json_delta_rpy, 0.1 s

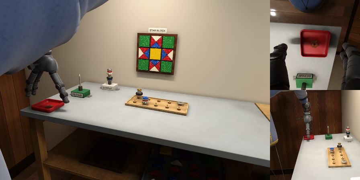R 433 297 58, -2 3 -100, -37 93 3, 152, tips 0 -93 177, 15 90 178, -15 90 178. Camera 105 -457 331, 74 60 -31, 64 -77 3

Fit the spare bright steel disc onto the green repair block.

{"arm": {"position": {"x": 1.0, "y": 0.2, "z": 1.0}, "grip": 0.91, "thumb": {"thumb_x": 0.0, "thumb_y": 4.1, "thumb_z": -0.3}, "index": {"index_x": 0.0, "index_y": -3.7, "index_z": -0.1}, "middle": {"middle_x": 0.0, "middle_y": -3.4, "middle_z": -0.2}}}
